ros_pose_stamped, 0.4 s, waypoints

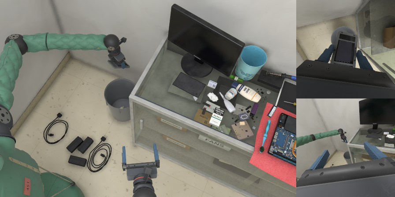R 612 -60 983, 23 95 -19, 97 -24 -1, 110. L 711 613 601, 16 0 -99, 33 -94 5, 71. Camera 492 -436 2156, 17 43 -88, 94 -33 2
right_pose: {position: {x: 0.6117, y: -0.0604, z: 0.9830}, orientation: {x: -0.609, y: -0.475, z: -0.498, w: 0.396}}
right_gripper: {position: 0.1100}
left_pose: {position: {x: 0.7109, y: 0.6128, z: 0.6006}, orientation: {x: 0.982, y: 0.170, z: 0.076, w: 0.015}}
left_gripper: {position: 0.0710}

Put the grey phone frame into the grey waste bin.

right_pose: {position: {x: 0.6117, y: -0.0602, z: 0.9830}, orientation: {x: -0.608, y: -0.475, z: -0.498, w: 0.395}}
left_pose: {position: {x: 0.6975, y: 0.5990, z: 0.4325}, orientation: {x: 0.972, y: 0.232, z: 0.041, w: -0.009}}
left_gripper: {position: 0.0611}
